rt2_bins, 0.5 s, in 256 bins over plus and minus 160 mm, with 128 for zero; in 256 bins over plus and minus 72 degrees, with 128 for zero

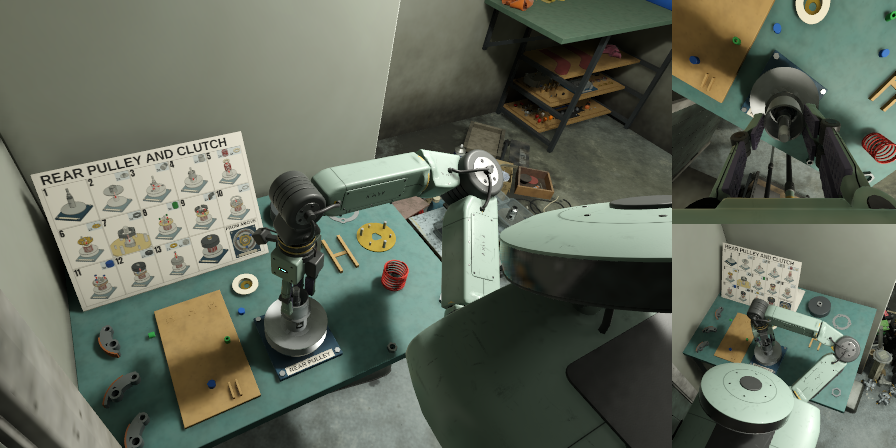R 511 167 993, 0 0 -100, 56 -83 0, 48. Base. Camera 51 379 1699, 60 -37 -71, -46 -88 7

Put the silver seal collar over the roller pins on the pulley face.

0 127 128 123 128 128 128 178 128 128 128
